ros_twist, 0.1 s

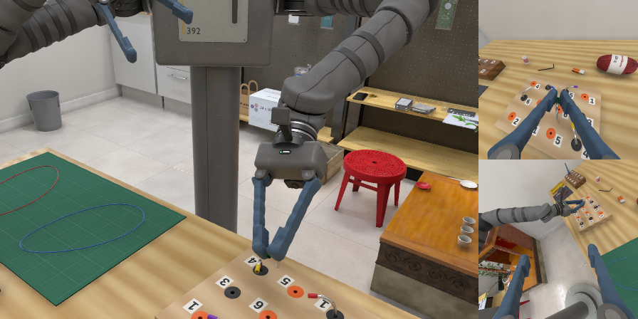R 417 -84 372, 39 70 -59, 60 -69 -41, 124. L 768 106 155, 79 -26 -56, -46 -85 -24, 5. Camera 1211 54 516, -89 2 -45, 1 100 2

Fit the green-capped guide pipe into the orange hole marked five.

right_twist: {linear: {x: 0.000, y: 0.000, z: 0.000}, angular: {x: 0.00, y: 0.00, z: 0.00}}
right_gripper: {position: 0.124}
left_twist: {linear: {x: -0.012, y: 0.037, z: -0.022}, angular: {x: 0.01, y: -0.03, z: -0.67}}
left_gripper: {position: 0.000}
